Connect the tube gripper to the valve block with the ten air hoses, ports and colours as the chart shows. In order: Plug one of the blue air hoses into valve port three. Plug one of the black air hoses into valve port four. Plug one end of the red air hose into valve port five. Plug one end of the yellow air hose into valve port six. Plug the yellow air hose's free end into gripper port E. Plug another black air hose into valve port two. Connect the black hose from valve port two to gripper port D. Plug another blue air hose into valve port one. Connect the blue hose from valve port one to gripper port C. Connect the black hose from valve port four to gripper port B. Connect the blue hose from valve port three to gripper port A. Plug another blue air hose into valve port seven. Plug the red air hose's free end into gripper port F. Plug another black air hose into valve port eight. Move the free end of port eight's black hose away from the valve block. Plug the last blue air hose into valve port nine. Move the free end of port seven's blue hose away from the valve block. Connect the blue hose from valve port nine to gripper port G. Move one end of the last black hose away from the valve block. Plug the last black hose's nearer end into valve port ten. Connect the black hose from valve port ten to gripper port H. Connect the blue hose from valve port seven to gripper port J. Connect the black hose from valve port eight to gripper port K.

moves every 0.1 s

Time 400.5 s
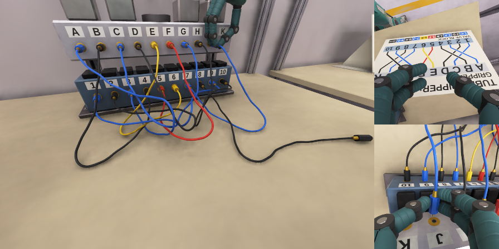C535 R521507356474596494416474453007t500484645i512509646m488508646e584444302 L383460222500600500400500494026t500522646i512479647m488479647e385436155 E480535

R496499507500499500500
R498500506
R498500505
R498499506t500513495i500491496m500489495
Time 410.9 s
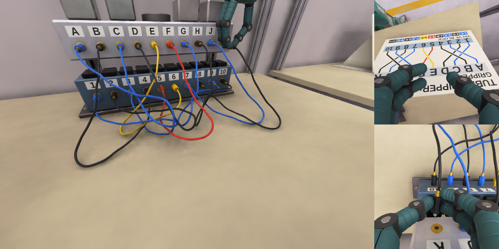C535 R532509358491600500411492455007t500488645i512513646m488512647e586443301 L383460222500600500400500494026t500522646i512479647m488479647e385436155 E480535

R498497504500497500500
R497496505499497500500
R497497505499497500500
R497499505
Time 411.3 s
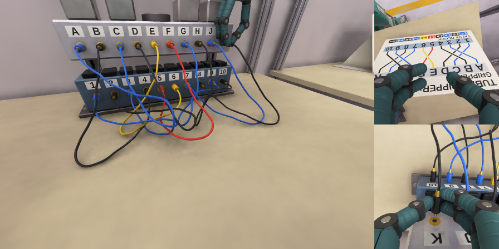C535 R531507360491600498413491451007t500488645i512513646m488512647e584444302 L383460222500600500400500494026t500522646i512479647m488479647e385436155 E480535

R498500505
R499500505
R498500505
R498500506
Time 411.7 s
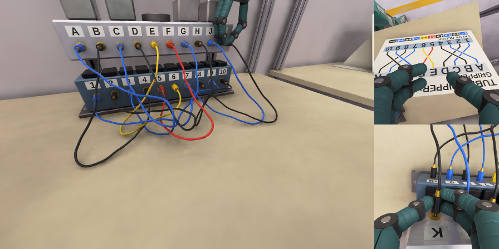C535 R530507362491600498413491451007t500488645i512513646m488512647e581444303 L383460222500600500400500494026t500522646i512479647m488479647e385436155 E480535

R498500506
R498500507t500514494i500489496m500488495
R498500508501500500500t500516492i500488495m500486494
R498499510t500518491i500486494m500485493
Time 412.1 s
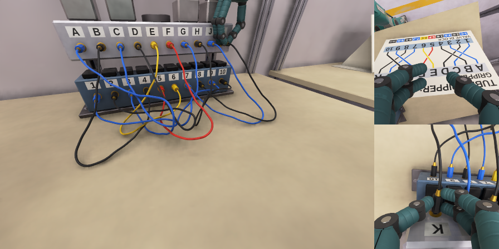C535 R530507363491600498413491451007t500488645i512513646m488512647e578445304 L383460222500600500400500494026t500522646i512479647m488479647e385436155 E480535

R497499511
R497499512
R497499513
R497498511
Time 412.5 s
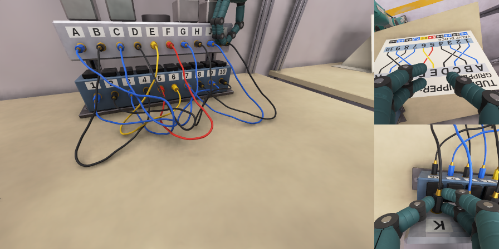C535 R529507365492600497413491451007t500489644i512514646m488513647e576446305 L383460222500600500400500494026t500522646i512479647m488479647e385436155 E480535

R497497511
hold
hold
R498498506
R499499502
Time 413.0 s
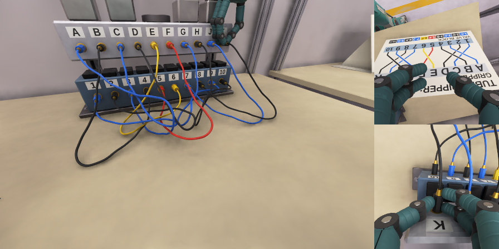C535 R529507365492600497413491451007t500489644i512514646m488513647e576446305 L383460221500600500400500494026t500522646i512479647m488479647e385436155 E480535

R499500499
R500500497t500512494i500489496m500488495
R500500497t500504498i500496499m500496499
Rt500499500i500501500m500501500
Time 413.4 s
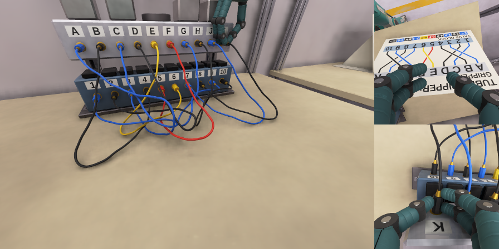C535 R530507363491600499413491451008t500488645i512513646m488512647e579445303 L383460222500600500400500494026t500522646i512479647m488479647e385436155 E480535

Rt500499500i500503500m500503500
Rt500498500i500504500m500504500
Rt500497500i500505500m500504500
Ri500502500
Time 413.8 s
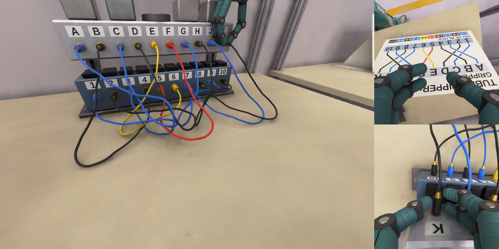C535 R530507363491600499413491451014t500485645i512517646m488516647e580445303 L383460222500600500400500494026t500522646i512479647m488479647e385436155 E480535

Rt500497500m500503500
Rt500497500
R500499500
R500498499
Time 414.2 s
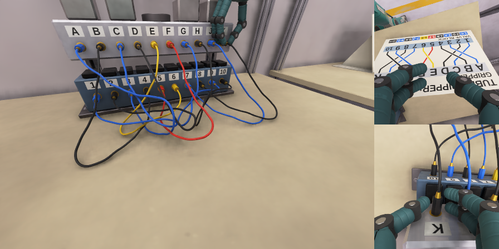C535 R530507363491600499413491451020t500482645i512518646m488519647e580445303 L383460222500600500400500494026t500522646i512479647m488479647e385436155 E480535

R502494495t500499500
R504489489i500501500e510488494
R507483482t500499500
R508479478t500498500i500502500m500501499
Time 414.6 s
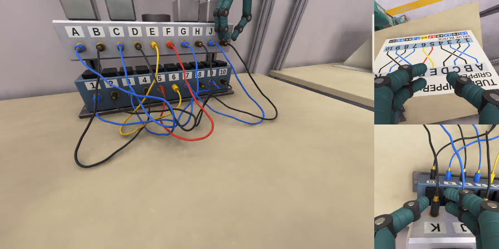C535 R531502358491600499413492451021t500481645i512519646m488519647e584441301 L383460222500600500400500494026t500522646i512479647m488479647e385436154 E480535

R506484482499501499500
R503489488t500495501i500504501m500504500
R499491489500502499500i500504500
R495487486500502499500t500495500i500505500m500505500
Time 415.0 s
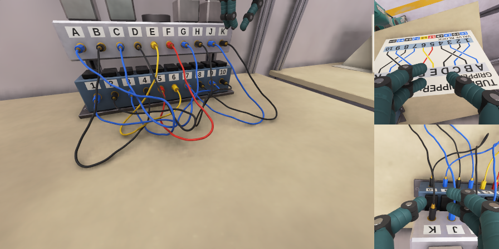C535 R533497352492600499412493453028t500477646i512522647m488522646e590437298 L383461222500600500400500494026t500522646i512479647m488479647e385436155 E480535

R492480478500503498500t500492500i500509500m500509500
R489474469500504497500t500497500i500503500m500504500
R486468461500505497500t500491500i500510500m500510500e503478489
R485465458499505497500t500496500i500504500m500504500e501477488
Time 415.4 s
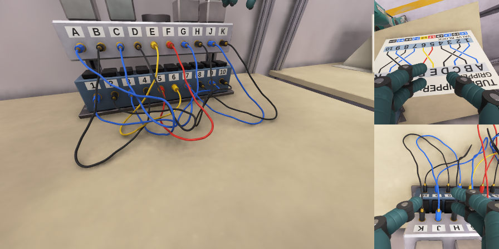C535 R528485339496600501409496458041t500470646i512529647m488529647e591430294 L383460222500600500400500494026t500522646i512479647m488479647e385436155 E480535

R486467461499505497500t500489500i500511500m500511500e498480490
R487470466500505498500t500497500i500503500m500503500e496483492
R491480475499503498500t500490500i500510500m500510500e496489495
R494486484499502499500t500488500i500512500m500512500e496491496
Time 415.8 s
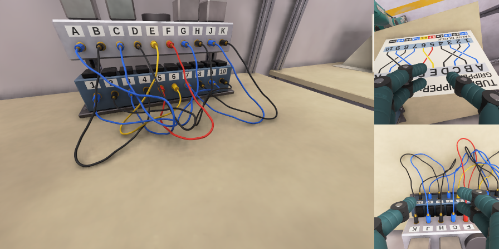C535 R524473324499600501407500464058t500462646i512537647m488537647e591422290 L383460222500600500400500494026t500522646i512479647m488479647e385436155 E480535

R497493492
Rm500506500
hold
hold
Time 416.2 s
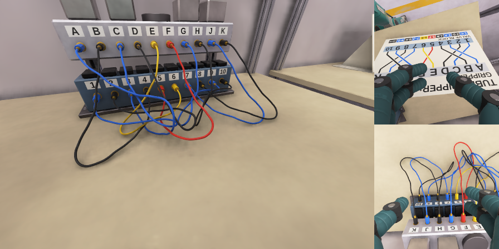C535 R523471322500600500406500465079t500451646i512547647m488547647e590421290 L383460222500600500400500494026t500522646i512479647m488479647e385436155 E480535

hold
hold
hold
hold
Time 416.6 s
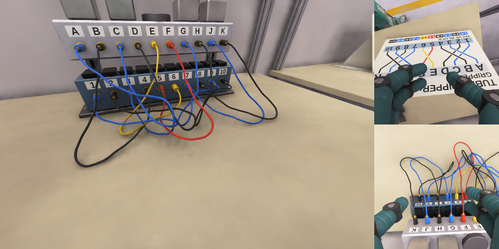C535 R523471322500600500406500465079t500451646i512547647m488547647e590421290 L383460222500600500400500494026t500522646i512479647m488479647e385436155 E480535

hold
hold
hold
hold
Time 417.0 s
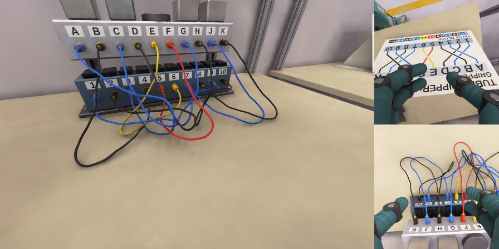C535 R523471322500600500406500465079t500451646i512547647m488547647e590421290 L383460222500600500400500494026t500522646i512479647m488479647e385436155 E480535

done
